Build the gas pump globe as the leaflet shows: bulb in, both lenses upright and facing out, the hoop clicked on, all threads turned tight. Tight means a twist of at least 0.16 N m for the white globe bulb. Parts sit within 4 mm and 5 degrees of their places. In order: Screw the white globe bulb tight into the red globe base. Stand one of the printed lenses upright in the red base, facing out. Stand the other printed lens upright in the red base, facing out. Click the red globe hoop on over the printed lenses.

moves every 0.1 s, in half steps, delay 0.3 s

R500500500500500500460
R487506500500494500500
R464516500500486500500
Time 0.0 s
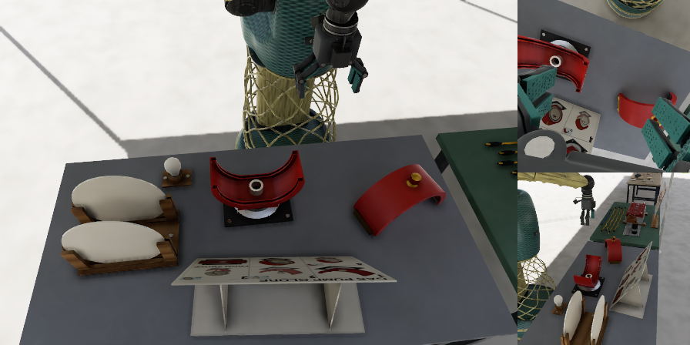C555 R538634403500600500599500514112e440549467

R436528501500478500500
R416536500500470500500e418544507
R408540501500464500500e408556507
R405544501500464500500e409558512
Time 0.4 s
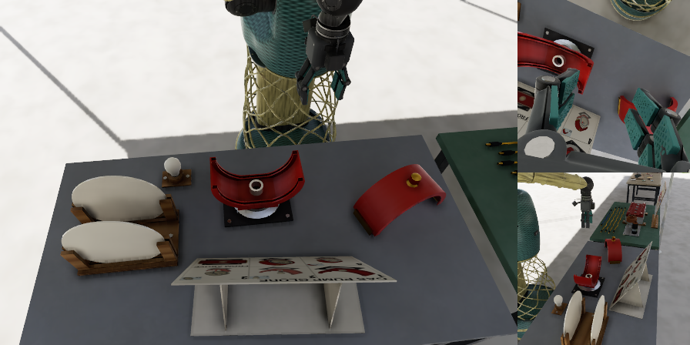C555 R535635403500600500598500519072e437550467

R405544501500464500500e414558516
R406542503499464502500e417560519
R408542501499464502500e419562523
R406542500502464501500e422566525
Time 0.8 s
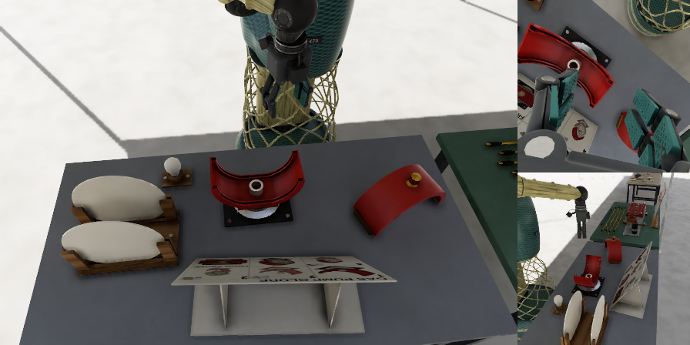C555 R513645403501600500589499545072e418561470

R406542500502464501500e427568529
R406542500499464502500e428570533
R405542501499464502500e430572537
R406540503500466503500e435574538
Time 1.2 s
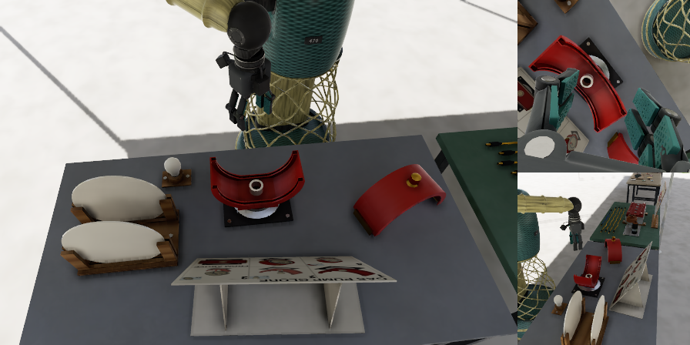C555 R493654404501600500574499568072e400575474

R408542501500466503500
R406542500499464502500
R406542500499464502500
R408542501500464503500
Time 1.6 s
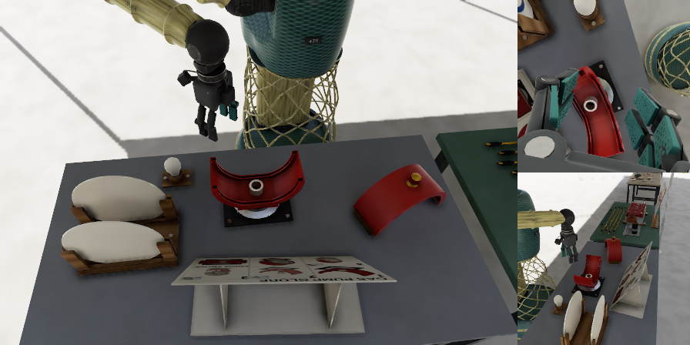C555 R472664404501600500553500585072e384591482

R410544501500464503500e456586539
R416548500500464503500
R428556502502466501500
R442562500500466500500
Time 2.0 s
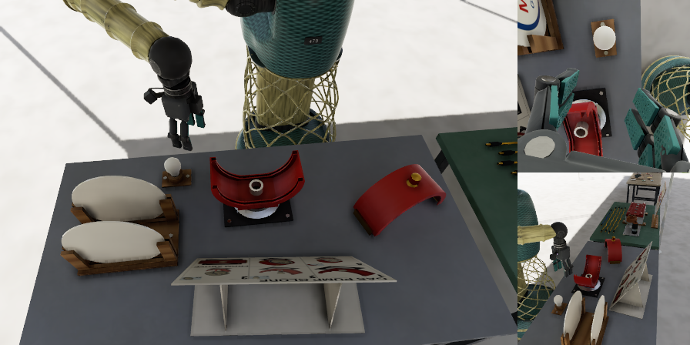C555 R452673404501600500528500596072e372608492

R460558499499470502500
R478548498499478502500
R493532499500486503500
hold
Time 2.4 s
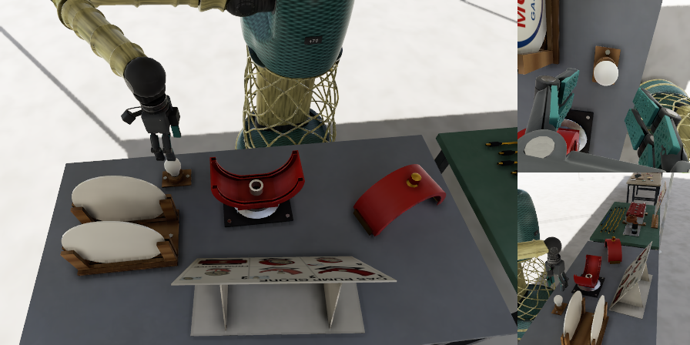C555 R438686404501600500502500600072e365626500

hold
hold
hold
hold
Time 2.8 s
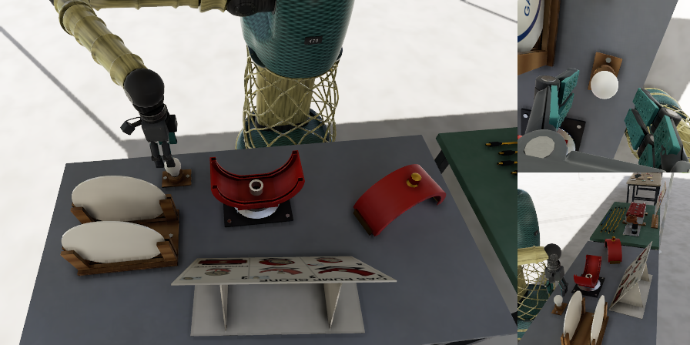C555 R436692404500600501493499600072e364629501

hold
R503498500
hold
hold
R502498501
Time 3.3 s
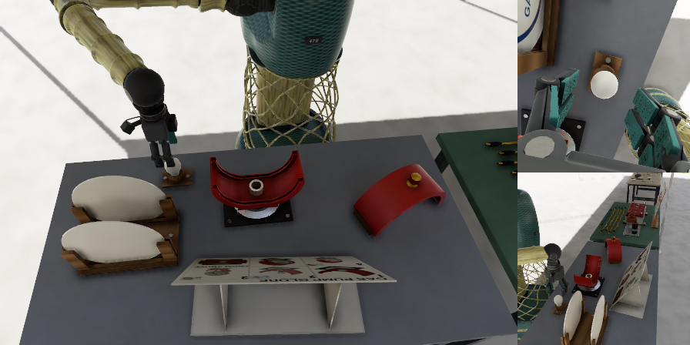C555 R436691404500600500494500600072e364629501

hold
R502504501500500500494
R503526502
R505548504
R505562504
R505564504
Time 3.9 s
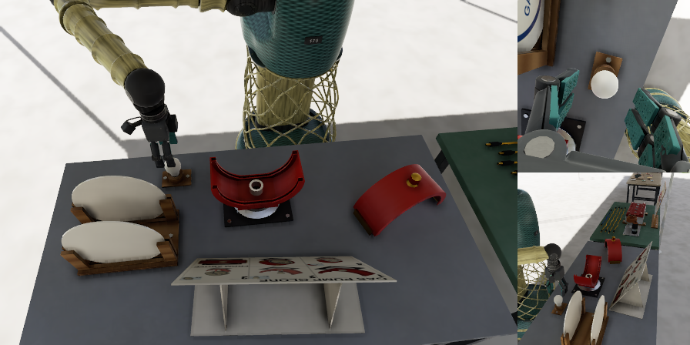C555 R436692404500600500494500600069e364629500

R503556502
R502544501
R500522500
R502506501
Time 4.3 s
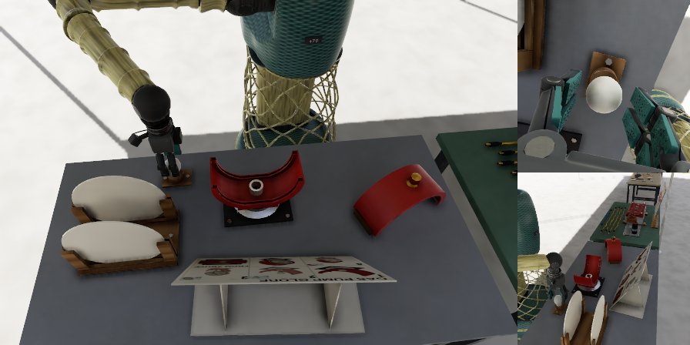C555 R437706405500600501494499600066e365630499

hold
R502498501498500499470
hold
hold
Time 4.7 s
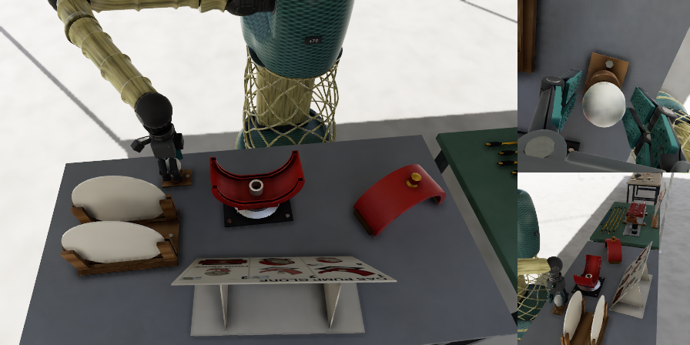C555 R437710405500600501494499600066e365631499

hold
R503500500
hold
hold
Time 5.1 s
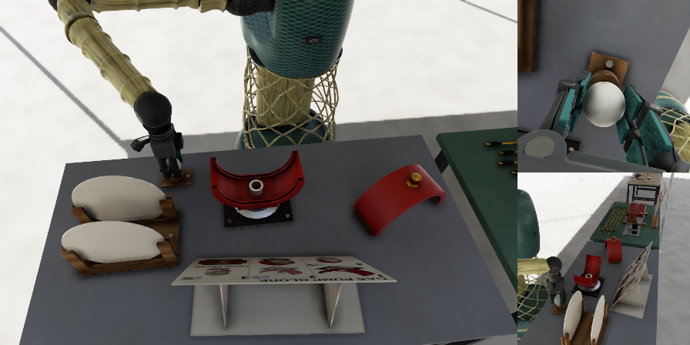C555 R437710405501600500494500600044e364631499

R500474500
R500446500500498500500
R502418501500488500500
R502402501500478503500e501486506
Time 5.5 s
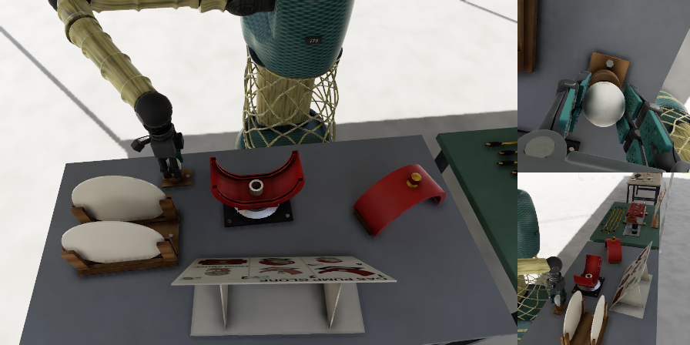C555 R437710405501600500494500600044e364631499

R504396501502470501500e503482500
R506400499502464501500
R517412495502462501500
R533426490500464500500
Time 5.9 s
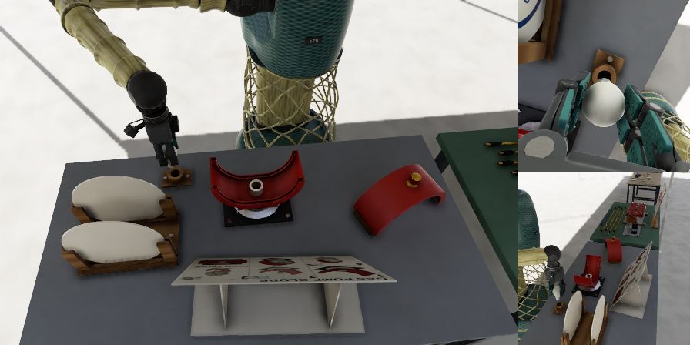C555 R437692405500600499483501598046e364630501

R550442486500464500500
R562454483500464500500
R576466478500464500500
R584476474500464500500
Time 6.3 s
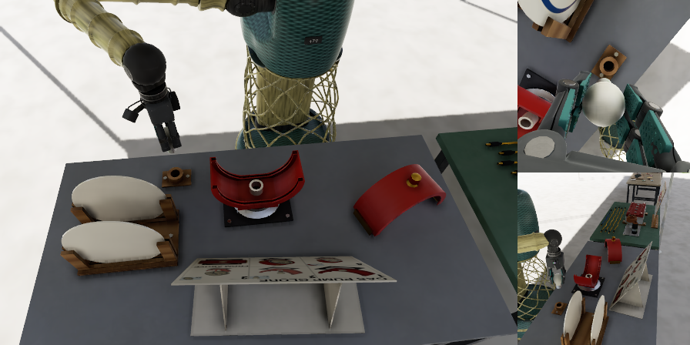C555 R441674403500600500457500590044e366622499

R591484472500464500500e552434437
R596488471498464499500e558444433
R600492469500464497500e560448433
R600492469500464497500e563452433
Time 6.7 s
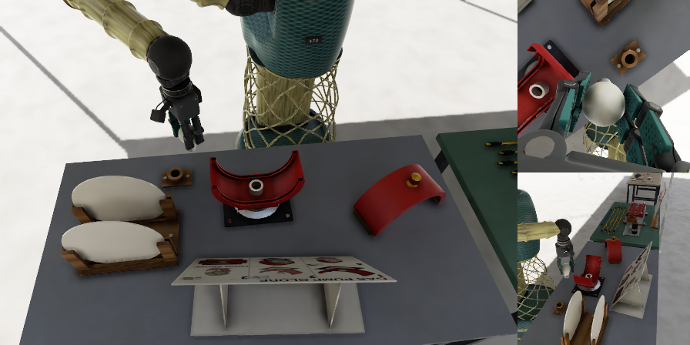C555 R457668398499600500434499575044e375605488

R600492469498464499500e565458434
R598494470498464499500e566466435
R589502474498464499500e561476441
R577512477498466499500e554486448
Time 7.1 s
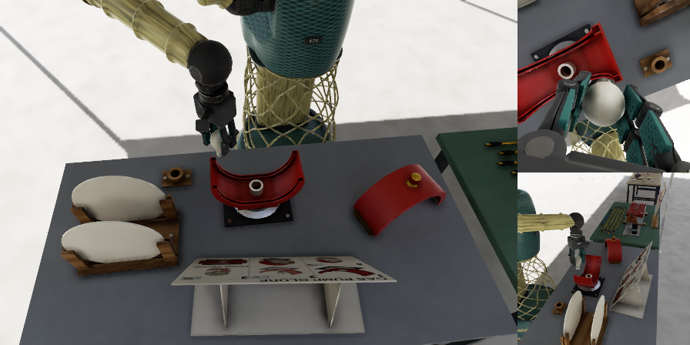C555 R478666392499600501416499555044e389593473

R552522485500474497500e534500463
R526524493500482497500e514508478
R508516496498490499500e502508491
R501506498
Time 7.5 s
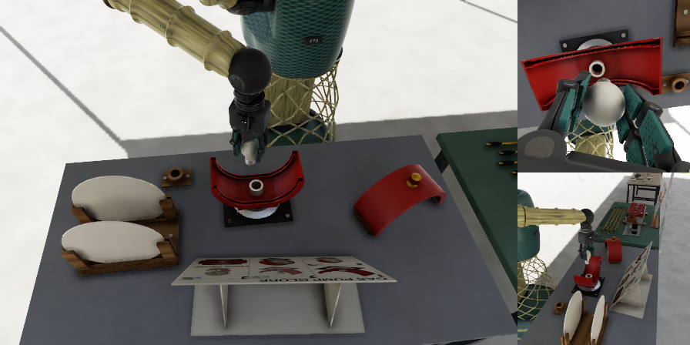C555 R496667387499600500405499531044e402587460

hold
hold
hold
hold
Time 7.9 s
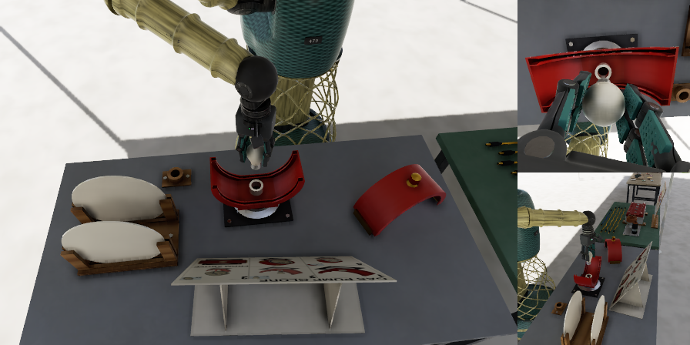C555 R498670386500600500403500525044e405588457

hold
R499500502
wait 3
R502522501
R503548502
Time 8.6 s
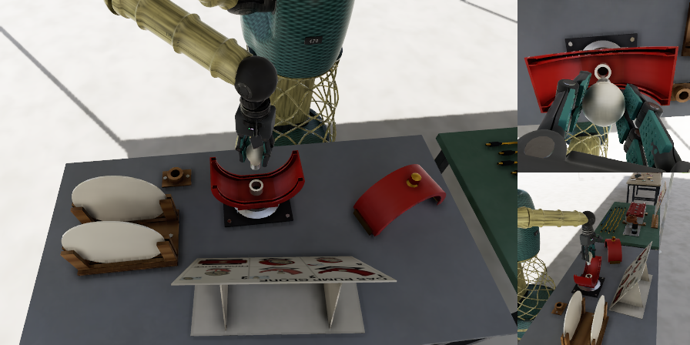C555 R498670386500600500403500526044e404588457

R503572502
R502578501e500528480
R502570501e499530482
R502554501
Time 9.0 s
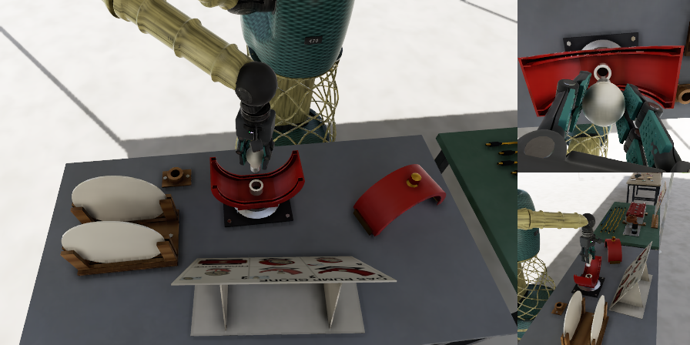C555 R498675386500600500403500526044e405589456

R502536501
R502520501
R502514501
R500514500
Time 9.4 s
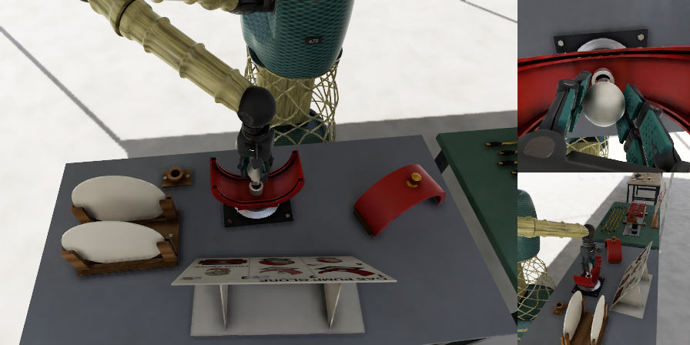C555 R498690386500600500403500526044e405594452

R500514500
R502512501
R502506501
hold
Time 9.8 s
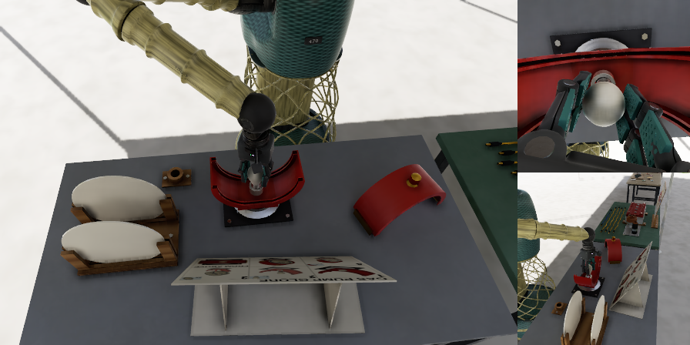C555 R498694386500600500403500525044e406595451

hold
R499504502500544500500e503496500
R499504502500588500500
R500504500500606500500e514476501
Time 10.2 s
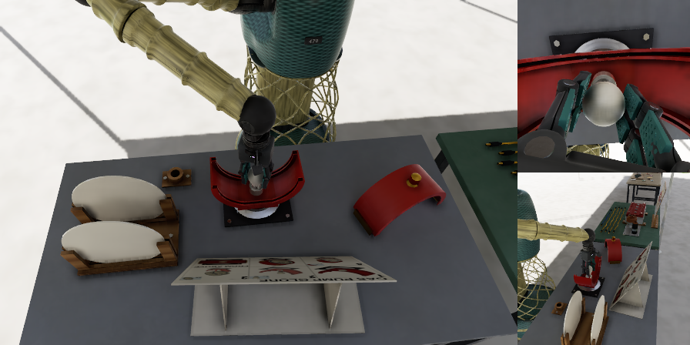C555 R499696386500600500403500525044e406595451

R500504500500608500500
R500504500501610498500e516474502
R500504500500608500500
R500504500500608500500e520470503
